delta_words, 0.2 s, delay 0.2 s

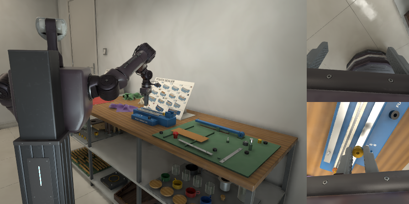R -44 357 1426, 0 100 0, -27 0 -96, 20. L -646 589 1388, 0 100 0, 100 0 6, 110. Base. Camera 1237, 0 23 97, 100 -2 0

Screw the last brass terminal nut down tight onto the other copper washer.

R right 0 tipaway 0 close 20 L right 0 tipaway 0 B573536501
